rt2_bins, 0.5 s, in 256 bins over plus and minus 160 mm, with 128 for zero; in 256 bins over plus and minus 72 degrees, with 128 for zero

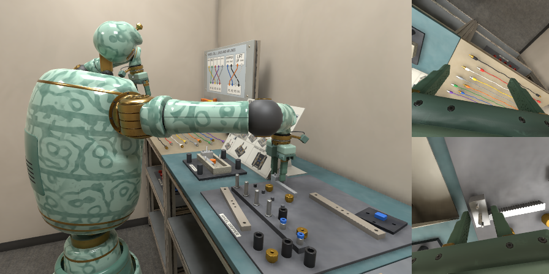R 545 -375 37, 0 0 -100, -35 -93 0, 40. L 379 298 273, 21 0 -98, -1 100 0, 110. Base. Camera -214 -864 388, 63 74 -24, 76 -65 0

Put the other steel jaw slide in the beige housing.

0 128 128 128 128 128 128 255 128 128 128 128 128 128 0 128 128 128
